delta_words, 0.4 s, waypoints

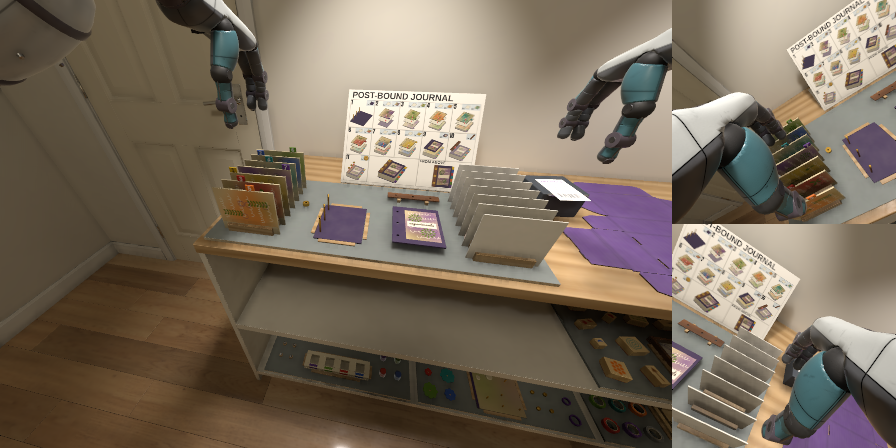R 438 146 433, -4 100 1, 18 -1 98, 88, tips 22 4 153, 30 112 155, 6 113 154. L -167 109 495, 0 100 3, -19 3 -98, 88, tips 22 -3 153, 30 -112 155, 6 -112 154. Base. Camera 413, 0 61 79, 100 0 0

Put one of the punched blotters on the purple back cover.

R left 3 down 21 away 54 tipaway 1 tipleft 2 close 32t500518500i500483500m500482500 L left 10 down 27 away 35 tipaway 2 tipright 1 close 32t500482500i500518500m500518500 B500500500
